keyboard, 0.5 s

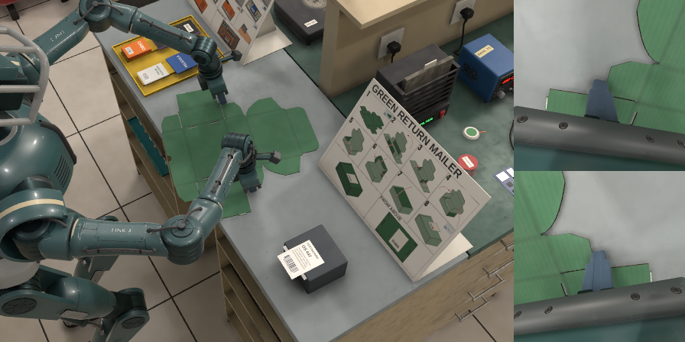R -31 1405 944, 15 98 8, 28 3 -96, 0. L -122 1405 1260, 18 98 2, 28 -3 -96, 0. Base. Camera 2278, -1 82 58, 100 1 0

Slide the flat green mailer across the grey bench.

R> d10 f1 s22 k1 q5 j4 L> a15 f1 s31 k1 q4 j4
